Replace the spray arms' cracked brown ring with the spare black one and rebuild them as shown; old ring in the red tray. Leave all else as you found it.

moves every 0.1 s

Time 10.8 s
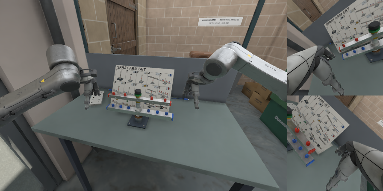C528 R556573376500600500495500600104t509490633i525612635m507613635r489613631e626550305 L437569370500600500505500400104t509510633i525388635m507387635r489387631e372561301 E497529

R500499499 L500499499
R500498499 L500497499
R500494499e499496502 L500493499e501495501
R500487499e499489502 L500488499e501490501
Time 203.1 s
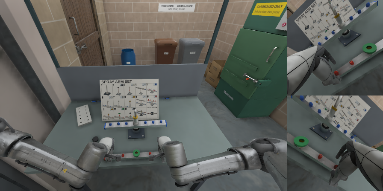C537 R521659333500600500494500600029t515520622i517582624m507547580r489544571e612602302 L455656329500600500506500400028t514480634i517418635m507453580r489457572e374572301 E496537

R501517499 L501518498e504510501
R500514499 L500514498
R500508499 L500507499500500500500
hold
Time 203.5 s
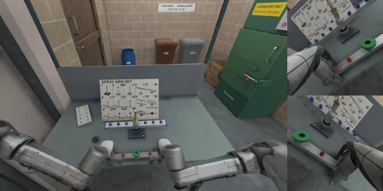C537 R522664333500600500494500600029t515520622i517582624m507547579r489544571e611605300 L455661329500600500506500400028t514480634i517418635m507453580r489457572e376575301 E496537

hold
Rt500501500i500498500 Lt501497500i500501500
Rt501504500i501495500 Lt501494500i500505500
Ri501495500
Rt501504500i501495500 Lt501495500i500505500
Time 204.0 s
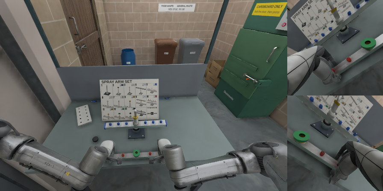C537 R522664333500600500494500600023t515523622i517577624m507547579r489544571e611605300 L455661329500600500506500400020t514475634i517423635m507453580r489457572e376575301 E496537

Rt500504500i500495500 Lt501496500i500505500
Rt500504500i500495500 Lt501496500i500505500
Rt500504500i500495500 Lt501496500i500505500
Rt501504500i501495500 Lt500499500i499505500
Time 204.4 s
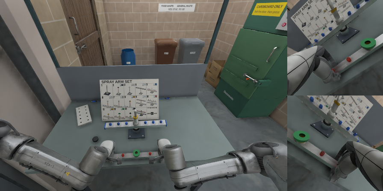C537 R522664333500600500494500600015t516528622i518570624m507547579r489544571e611605300 L455661329500600500506500400013t515471634i517429636m507453580r489457572e376575301 E496537

Rt501504500i501495500 Lt500501500i500505500
Rt500504500i500497500 Li500505500
Rt500502500i500497499 Lt501495499i501504499m500500499r500500499
Rt500506498i501493496m500500498r500500497 Lt501488497i501510497m500500497r500500497
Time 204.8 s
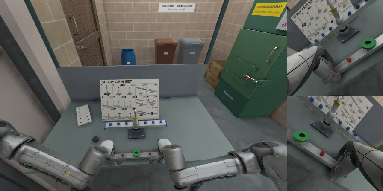C537 R522664333500600501494499600012t516530622i518569624m507547579r489544571e611605300 L455661329500600500506500400012t515471634i517432636m507453580r489457571e376575301 E496537

Rt501511497i502489495m500500497 Lt502481495i503515494m500500496
Rt501511497i502489495m500500497r500500497 Lt501482495i502516494r500500497
Rt501511497i502489496m500500497r500500497 Lt501482495m500500497r500500497
Rt501511497m500500497r500500497 Lt501482495m500500497r500500497
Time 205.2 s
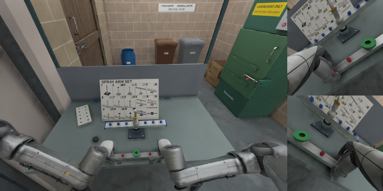C537 R522664333500600500494500600011t516531622i518568623m507547575r489544567e611605300 L455661329500600500506500400010t515470634i517433635m507453576r489457567e376575301 E496537

Rt501511497m500500497r500500497 Lt501482495m500500497r500500497
Rt501511497m500500497r500501497 Lt501482495m500500497r500499497
Rt501511497m500500497r500501497 Lt501482495m500500497r500499497
Rt501511497m500500497r500501497 Lt501482495m500500497r500499497
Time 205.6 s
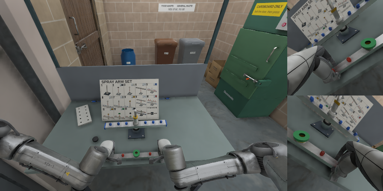C537 R522664333500600500494500600011t516531622i518567623m507547571r489545563e611605300 L455661329500600500506500400010t515470634i517433635m507453572r489456563e376575301 E496537

Rt501511497m500501497 Lt501482495m500500497
Rt501511497r500501498 Lt501482495m500500497r500499498
Rt501511497 Lt501482495i503516495m500499498
Rt501511497r500502499 Lt501482495r500498499
Rt501511497 Lt501482495
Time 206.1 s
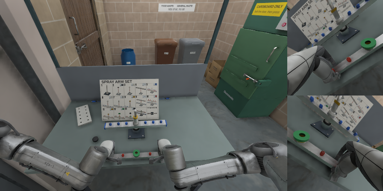C537 R522664333500600500494500600011t516531622i518567623m507548568r489547560e611605300 L455661329500600500506500400011t515469634i517432635m507452568r489453560e376575301 E496537

Rt501511497 Lt501483495
Rt501511497 Lt501483495
R500496499t501511497 L501495500t501483495
R500490499t501511497 L501489500t501483495
R499482500t501511497e501490508 L500481499t501483495
R499474499t501511497e501487510 L500474499t501483495
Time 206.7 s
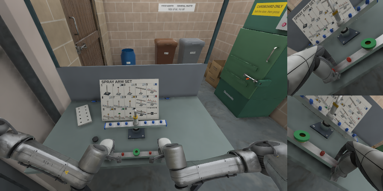C537 R522661333500600500494500600011t516531622i518568623m507548568r489547560e612604301 L455657329500600500506500400011t515469634i517432635m507452568r489453560e375573301 E496537

R499466505t501511497e501482513 L500467505t501483495
R499461516t501511497e500477517 L500461516t501483495
R498458527t501511497e499471521 L499458526t501483495
R498458533t501511497e498470521 L499459533t501483495
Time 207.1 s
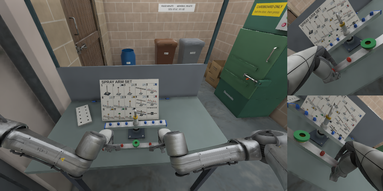C537 R521646340500600500494500600011t516531622i518568623m507548568r489547560e612595307 L455643336500600500506500400011t515469634i517432635m507452568r489453560e373560303 E496537

R497457534t501511497e497468521 L498458535t501483495
R497456533t501511497 L498457533t501483495
R498455531t501511497 L498455530t501483495
R498454528t501511497 L499454528t501483495e504464500
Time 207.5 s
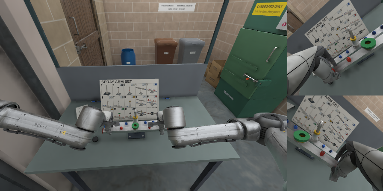C537 R520628354500600500494500600011t516531622i518568624m507548568r489547560e610582315 L454625350500600499506499400011t515469634i517432635m507452568r489453560e373545302 E496537

R498455526t501511497 L499454527t501483495e506464500
R499459526t501511497 L499458526t501483495e505470499
R498469527t501511497 L499469526t501483495e506480501
R498482528t501511497 L498482528t501483495e509489505
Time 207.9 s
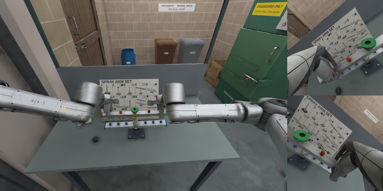C537 R519612366500600500494500600011t516531622i518568624m507548568r489547560e608570320 L453608362500600499506499400011t515469634i517432635m507452568r489453560e375532302 E496537

R498492525t501511497 L499492526t501483495e508497507
R499499520t501511497 L499499520t501483495
R499501512t501511497 L500501512t501483495
R500500504t501511497 L500500504t501483495
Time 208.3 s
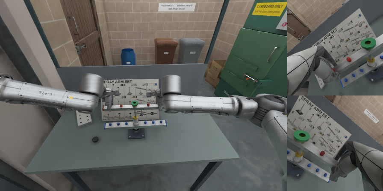C537 R519611375500600500494500600011t516531622i518568624m507548568r489547560e606569321 L452607370500600499506499400011t515469634i517432635m507452568r489453560e377531304 E496537

R500499499t501511497 Lt501483495
Rt501511497 Lt501483495
Rt501511497 Lt501483495
R500501499500499500500t501511497 L500501498500499500500t501483495
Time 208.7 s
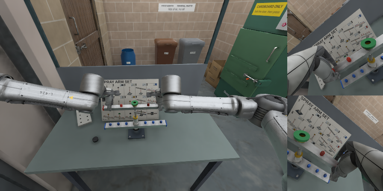C537 R519611375500600500494500600011t516531622i518568624m507548568r489547560e606569322 L452607371500600500506500400011t515469634i517432635m507452568r489453560e377531304 E496537

R499504499t501511497 L501504497t501483495
R500507499500499500500t501511497 L501507496500499500500t501483495
R500508499t501511497 L500509497t501483495
R500508499t501511497 L500509498t501483495
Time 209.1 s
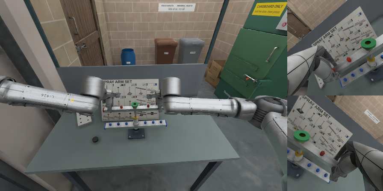C537 R519614375500600500493500600011t516531622i518568624m507548568r489547560e606570321 L452610370500600499507499400011t515469634i517432635m507452568r489453560e377534304 E496537

R499509498t501511497 L500509499t501483495
R500510498t501511497 L501509499t501483495
R500510499t501511497 L501510499t501483495
R500511499t501511497e498505500 L501511499t501483495
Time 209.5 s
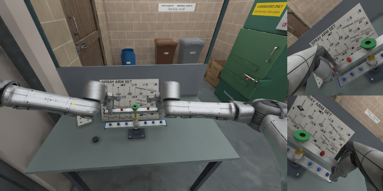C537 R519618375500600500493500600011t516531622i518568624m507548568r489547560e606573320 L452615370500600499507499400011t515469634i517432635m507452568r489453560e378537305 E496537

R500514499t501511497e499506499 L500514498t501483495
R500515499t501511497 L500515498t501483495
R500513498t501511497 L501514499t501483495
R500511498t501511497 L501511499t501483495e502507503
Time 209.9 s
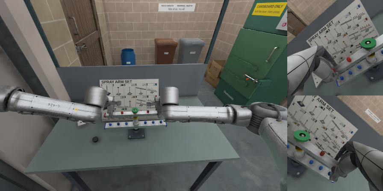C537 R519625375500600500493500600011t516531622i518568624m507548568r489547560e606576320 L452622370500600499508499400011t515469634i517432635m507452568r489453560e378541306 E496537

R500509499t501511497 L501509499t501483495e503506503
R500506499t501511497 L501506499t501483495e501505502
R500502498t501511497 Lt501483495e502503502
Rt501511497 L500499498t501483495
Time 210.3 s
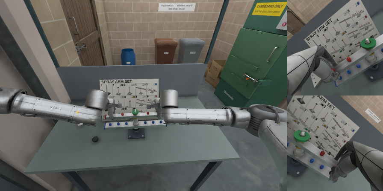C537 R519627375500600500493500600011t516531622i518568624m507548568r489547560e606578319 L452624370500600500507500400011t515469634i517432635m507452568r489453560e378543307 E496537

Rt501511497 Lt501483495
R499499499t501511497 Lt501483495
Rt500506499i501494498 Lt501492498i501509498
Rt500501500i500499500 Lt500499500i500500501
Rt500499500i500501500 Lt500501500i500499500
hold
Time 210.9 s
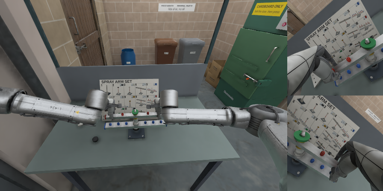C537 R519627375500600500493500600013t516529622i518569624m507548568r489547560e605578319 L452624370500600500507500400013t515470634i517430636m507452568r489453560e378543307 E496537

R500500499t500499500i500501500 Lt500501500i500500499
Rt500499500 Lt500501500i500499500
Rt499495500i499505500m500500501 Lt499505500i500495500m500500501
Rt499492500i499510499m500499506r500498505 Lt499508500i500491500m500501506r500502505
Rt499491500i499510499 Lt499508500i500490500r500503507
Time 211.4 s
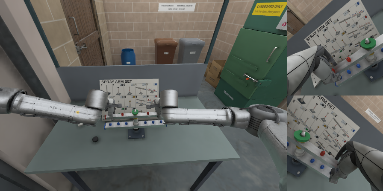C537 R519628375500600500493500600021t515524622i517575624m507548570r489546562e605578319 L452624370500600500507500400020t514475634i517425636m507452570r489454562e378543307 E496537

Rt499495500m500500507r500499506 Lm499500507r500503507
Rm500500506r500499506 Lm499500506r500501506
Rm500500505 Li499499500m500500505
R500495499r500499503 L500495499
